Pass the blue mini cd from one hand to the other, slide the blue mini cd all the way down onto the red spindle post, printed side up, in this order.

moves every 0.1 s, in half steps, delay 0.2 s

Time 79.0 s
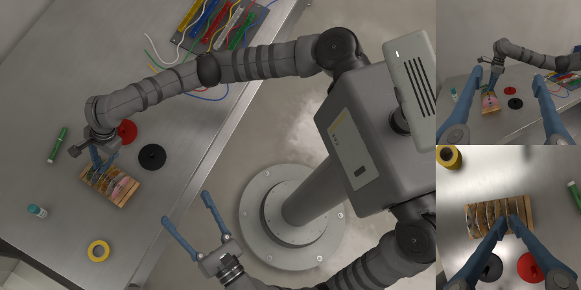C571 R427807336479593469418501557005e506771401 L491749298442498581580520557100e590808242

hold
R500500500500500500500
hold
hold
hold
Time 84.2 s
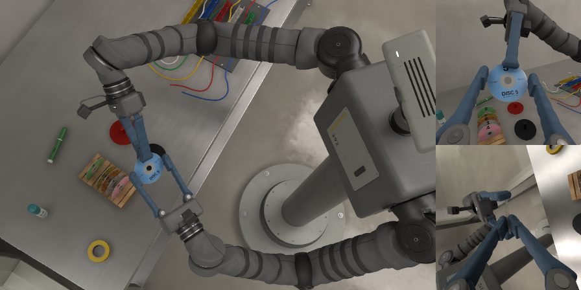C571 R468749326530564429446572543000e503753417 L469752323444491582578526557078e574805262

hold
R500500500500500500524
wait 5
R498496506
R494486515
R488472530502502501500
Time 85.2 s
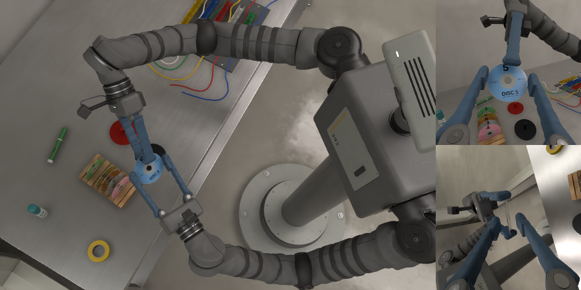C571 R468749326530564429446572543030e503753417 L469752323444491582578526557078e574805262

R482458547503502503500
R477456553506506507500 L499506504499498497500
R477460547512512513500 L495516509498496493500
R481468538519518518500 L488534519494492487500
R484476530523522524500 L480554531489488479500
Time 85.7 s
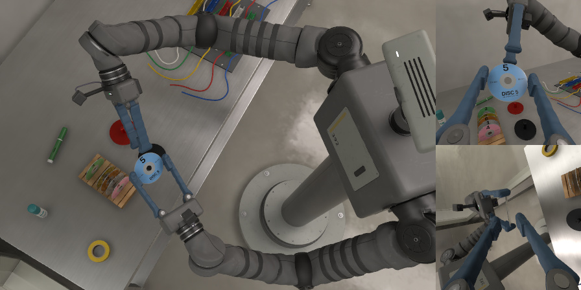C571 R465743333528566430445571544030e502748420 L469752323443491582578525557078e574805262

R485480527525524525500 L471572542484484470500e495500519
R486482525523524524500 L467582547481480465500e489498528
R488486521520520521500 L468588550481480465500
R490488515515516517500 L468590550480480464500
R495494509511510511500 L468590550480480464500
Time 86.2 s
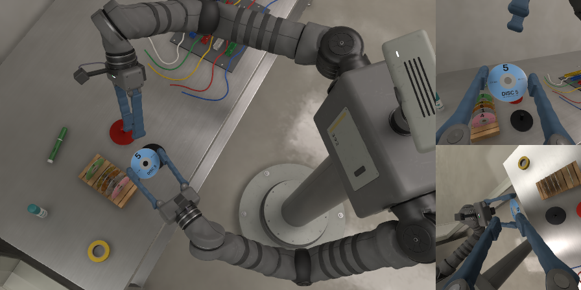C571 R461738340506579439444553563030e503740425 L464764330436507577577517562078e574806266

L466588549480478462500e465474512
L468588550480478462500e457464500
L468588550480480464500e447452492
R500500500 L470588549481482465500e436436482
L471586547481482465500e430422481
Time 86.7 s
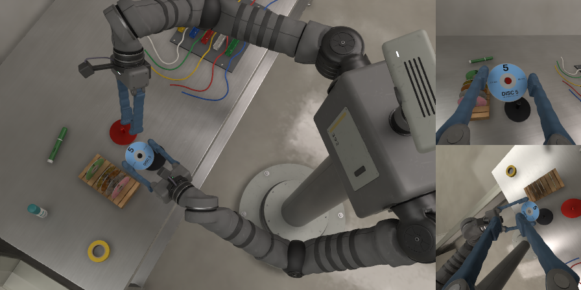C571 R460736342495583445445544571030e503737427 L457784341431536563570506572078e568802270

L474574535484482470500e437424491
L480556524488486476500e453442505
L488534515492492486500e471464508
L495518509497496492500
hold
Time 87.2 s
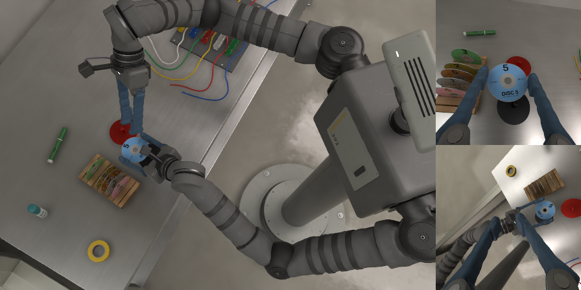C571 R460736342495583445445544571030e503737427 L451801351435559549560501580078e555787269

hold
hold
hold
L494502510e492488503
L486508525e484476509
L473516547e472460528
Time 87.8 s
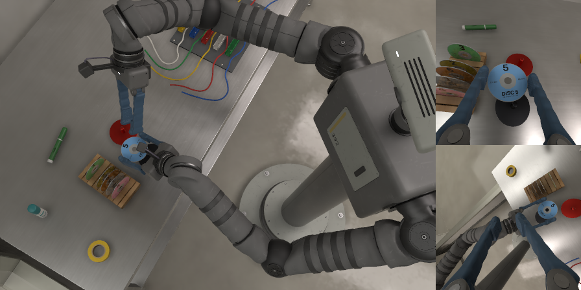C571 R460736342495583445445544571030e503737427 L450803352436562546559500581078e553785270

L462522565e466450549
L454526579e464440570
L452528580e467438584
L459528568e475444580
L467526552e485456571
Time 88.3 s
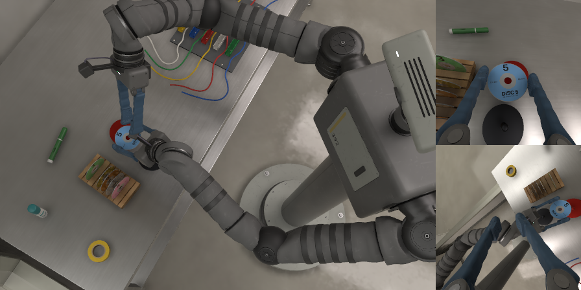C571 R460736342495583445445544571030e503737427 L443808364437562547559500581078e547777277

L480522529e493472547
L490518513e495484524
hold
hold
hold
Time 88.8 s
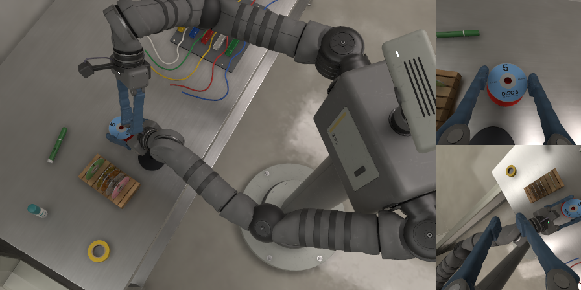C571 R460736342495583445445544571030e503737427 L437813373436562546559500581078e544768290

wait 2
L501504503
L501508503
L501512503e497494501
L500512500e496492500
L499512497
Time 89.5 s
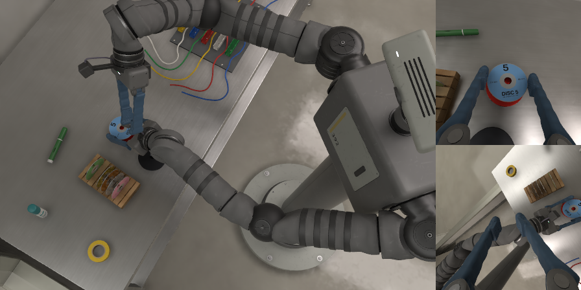C571 R460736342495583445445544571030e503737427 L437814373436562547559500581078e544768291

L499514497
L500514500
L499514502
L500514500
L500514500
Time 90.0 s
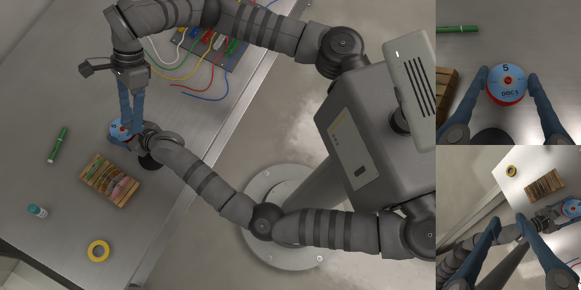C571 R460736342495583445445544571030e503737427 L437817373436562547559500581078e544767291

hold
L500506500
hold
hold
hold
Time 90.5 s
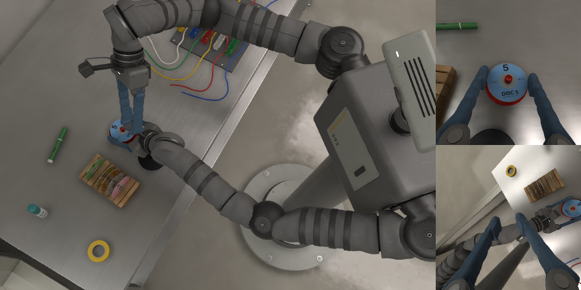C571 R460736342495583445445544571030e503737427 L437819373436562547559500581078e544768292

L500500500498500499511
hold
hold
hold
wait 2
L502492501
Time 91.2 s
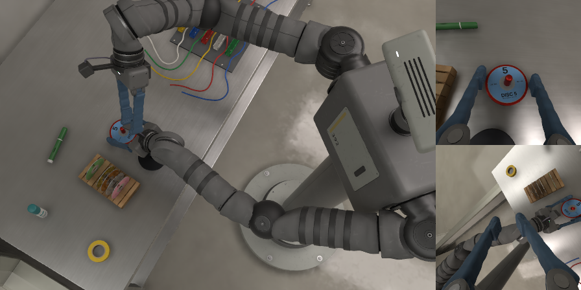C571 R460736342495583445445544571030e503737427 L437819373437562546559500581089e544768292

L503480499
L507456494500500500526e488482465
L513430488e483472444
L524406482
L535396475
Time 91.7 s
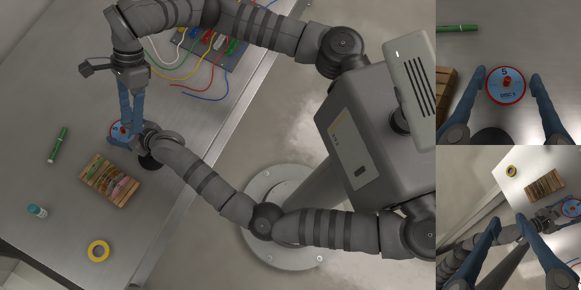C571 R460736342495583445445544571030e503737427 L438816373436562546559500581089e544767290

L536404473
L530424477
L520450486
L511474494
hold
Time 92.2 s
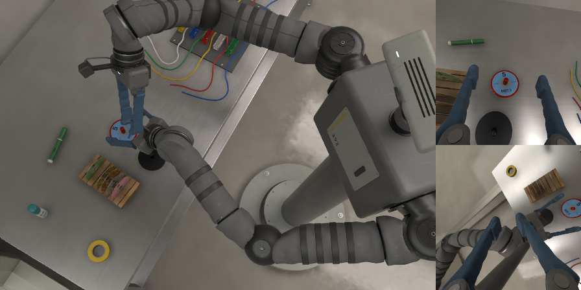C571 R460736342495583445445544571030e503737427 L444796368436562546559501581115e540759275

hold
hold
hold
hold
hold
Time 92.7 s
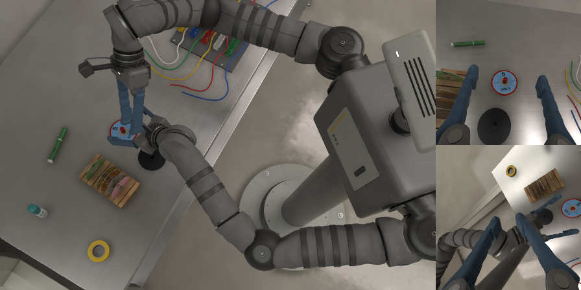C571 R460736342495583445445544571030e503737427 L445793367437562546559500581115e540757273

hold
hold
hold
hold
hold
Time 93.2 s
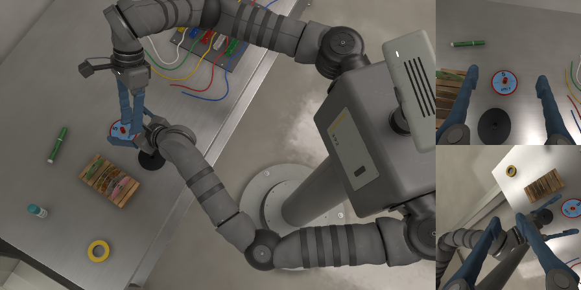C571 R460736342495583445445544571030e503737427 L445793367437562546559500581115e540757273

done
